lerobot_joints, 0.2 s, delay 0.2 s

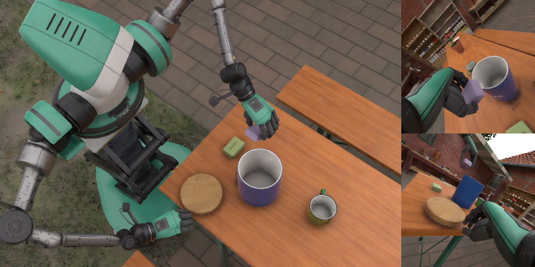R joints 105 65 -129 111 -156 -19 -126, 468 -103 48, 14 53 -84, 44 73 53, 4, tips 15 37 124, 21 56 126, 4 56 125, -12 57 122, -28 59 109. L joints -3 132 13 125 80 -31 61, 520 234 230, 13 -1 -99, -98 14 -13, 44, tips 16 -12 124, 20 -71 125, 4 -71 126, -13 -70 122, -28 -82 109. Torso joints 194. Camera 901 -324 1446, -38 31 -87, 75 65 -9
{"right_j1.pos": 104.8, "right_j2.pos": 64.9, "right_j3.pos": -128.8, "right_j4.pos": 111.4, "right_j5.pos": -156.1, "right_j6.pos": -19.4, "right_j7.pos": -126.4, "right_grip.pos": 4, "right_thumb_x.pos": 14.9, "right_thumb_y.pos": 37.3, "right_thumb_z.pos": 124.5, "right_index_x.pos": 21.1, "right_index_y.pos": 56.4, "right_index_z.pos": 125.7, "right_middle_x.pos": 4.1, "right_middle_y.pos": 56.0, "right_middle_z.pos": 125.0, "right_ring_x.pos": -12.2, "right_ring_y.pos": 57.1, "right_ring_z.pos": 121.7, "right_little_x.pos": -27.9, "right_little_y.pos": 58.8, "right_little_z.pos": 109.1, "left_j1.pos": -3.0, "left_j2.pos": 132.3, "left_j3.pos": 13.4, "left_j4.pos": 125.4, "left_j5.pos": 80.0, "left_j6.pos": -31.5, "left_j7.pos": 60.6, "left_grip.pos": 46, "left_thumb_x.pos": 15.7, "left_thumb_y.pos": -11.7, "left_thumb_z.pos": 124.2, "left_index_x.pos": 20.5, "left_index_y.pos": -71.5, "left_index_z.pos": 125.3, "left_middle_x.pos": 3.9, "left_middle_y.pos": -70.8, "left_middle_z.pos": 125.5, "left_ring_x.pos": -12.9, "left_ring_y.pos": -70.2, "left_ring_z.pos": 121.8, "left_little_x.pos": -27.8, "left_little_y.pos": -82.3, "left_little_z.pos": 109.2, "t1.pos": 193.9}

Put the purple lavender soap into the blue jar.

{"right_j1.pos": 104.6, "right_j2.pos": 64.8, "right_j3.pos": -128.7, "right_j4.pos": 111.3, "right_j5.pos": -156.0, "right_j6.pos": -19.5, "right_j7.pos": -126.4, "right_grip.pos": 4, "right_thumb_x.pos": 14.8, "right_thumb_y.pos": 37.4, "right_thumb_z.pos": 124.4, "right_index_x.pos": 20.9, "right_index_y.pos": 56.6, "right_index_z.pos": 125.5, "right_middle_x.pos": 4.3, "right_middle_y.pos": 56.7, "right_middle_z.pos": 125.2, "right_ring_x.pos": -12.2, "right_ring_y.pos": 57.6, "right_ring_z.pos": 121.7, "right_little_x.pos": -27.9, "right_little_y.pos": 58.7, "right_little_z.pos": 109.1, "left_j1.pos": -23.8, "left_j2.pos": 136.4, "left_j3.pos": 35.7, "left_j4.pos": 117.0, "left_j5.pos": 75.2, "left_j6.pos": -40.5, "left_j7.pos": 70.0, "left_grip.pos": 31, "left_thumb_x.pos": 15.9, "left_thumb_y.pos": -37.5, "left_thumb_z.pos": 120.4, "left_index_x.pos": 20.8, "left_index_y.pos": -59.0, "left_index_z.pos": 122.6, "left_middle_x.pos": 4.6, "left_middle_y.pos": -62.4, "left_middle_z.pos": 123.4, "left_ring_x.pos": -12.5, "left_ring_y.pos": -67.6, "left_ring_z.pos": 121.1, "left_little_x.pos": -27.8, "left_little_y.pos": -82.2, "left_little_z.pos": 109.2, "t1.pos": 194.2}
